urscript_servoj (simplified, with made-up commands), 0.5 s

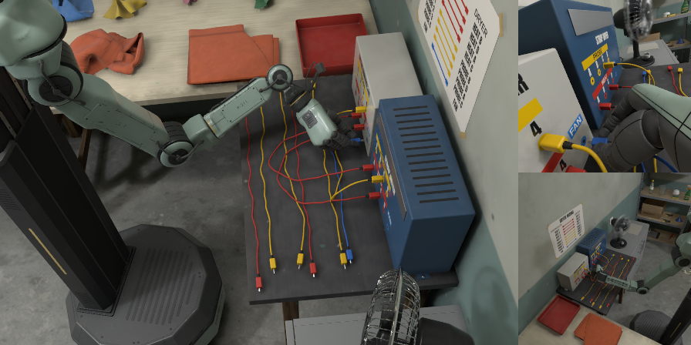R joints -35 24 88 -52 -84 121, 721 225 49, 73 17 -67, 23 -97 0, 1, tips 20 43 148, 22 72 150, 8 54 76, -14 52 67. Torso joints 592. Base. Camera 713 -761 1222, -16 58 -80, 98 17 -7
servoj([-0.6105, 0.4119, 1.5302, -0.9035, -1.4581, 2.1200])
rq_move(253)
set_thumb([0.020, 0.043, 0.148])
set_index([0.022, 0.072, 0.150])
set_middle([0.008, 0.054, 0.076])
set_ring([-0.014, 0.052, 0.067])
set_torso([0.592])
set_base([0.000, 0.000, 0.0000])

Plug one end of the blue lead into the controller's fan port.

servoj([-0.6177, 0.4665, 1.4503, -0.9264, -1.5071, 2.1705])
rq_move(255)
set_thumb([0.021, 0.056, 0.144])
set_index([0.024, 0.058, 0.146])
set_ring([-0.014, 0.051, 0.067])
set_base([0.000, 0.000, -0.0005])
